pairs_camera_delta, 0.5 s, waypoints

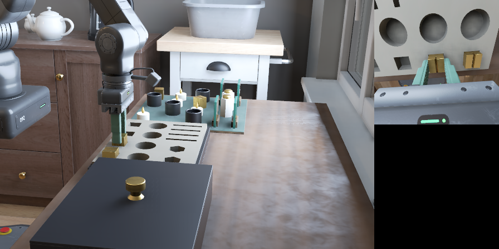R -161 26 1163, -2 95 32, -14 31 -94, 30. Base. Camera 464, 1 -95 -32

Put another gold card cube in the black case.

position x=-1 y=+8 z=+3 rotation rx=+0.0 ry=+0.5 rz=+0.2 grip=+15 | base forward=+0 left=+0 turn_left=+0.0
